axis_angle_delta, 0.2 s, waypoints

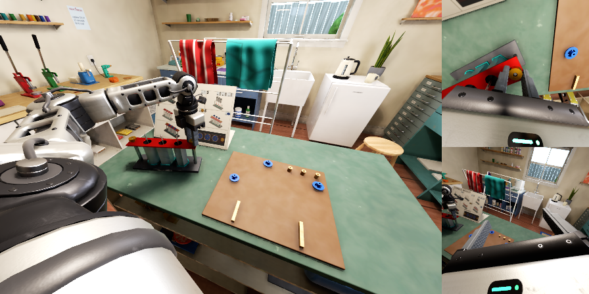R 394 -161 457, 74 67 -7, 63 -66 40, 110. L 386 448 134, 0 0 -100, -3 -100 0, 26. Base. Head 41 38. Camera 105 57 464, 60 52 -61, 66 -75 0

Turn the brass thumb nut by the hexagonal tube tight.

right position: 0.0 0.0 0.0
left position: 0.0 0.0 0.1; rotation: 0.01 0.01 -1.00 27.0; gripper: 0.0
base: 0.0 0.0 0.0
head: -1.0 0.1
